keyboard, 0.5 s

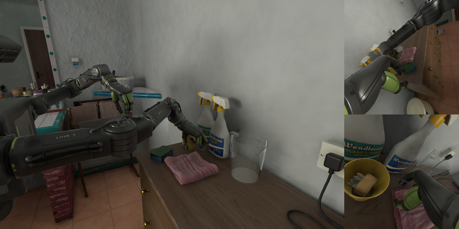R 91 377 725, 4 100 1, 98 -3 -19, 48, tips 15 16 124, 24 78 126, 7 79 125, -10 40 66, -22 39 60. L -224 217 791, 16 98 -9, -86 18 48, 24, tips 15 -27 124, 24 -66 125, 6 -66 125, -10 -40 66, -22 -39 60. Camera 427, -1 29 96, 100 2 0

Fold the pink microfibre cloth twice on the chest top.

R> a4 f1 k1 e5 l4 x2 thumb 0 1 0
